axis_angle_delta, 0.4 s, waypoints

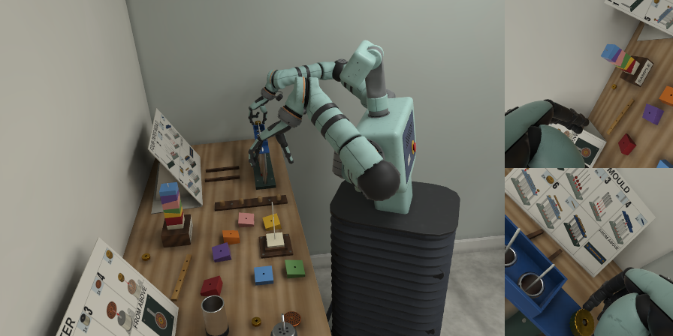R 584 -197 1053, 0 -2 -100, 90 44 -1, 20, tips 13 17 104, 13 62 105, 6 37 62. L 247 420 1222, -9 20 -98, -93 -37 1, 81, tips 13 10 103, 18 -89 104, 3 -90 105. Base. Camera -175 1335 1748, 41 -78 -47, -90 -42 -9

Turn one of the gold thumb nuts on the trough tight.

right position: 0.2 0.0 0.0; rotation: 0.02 0.01 1.00 44.1; gripper: 2.1; thumb: 0.0 0.0 0.0; index: 0.0 0.0 0.0; middle: 0.0 0.0 0.0
left position: 0.0 0.0 0.0
base: 0.0 0.0 0.0
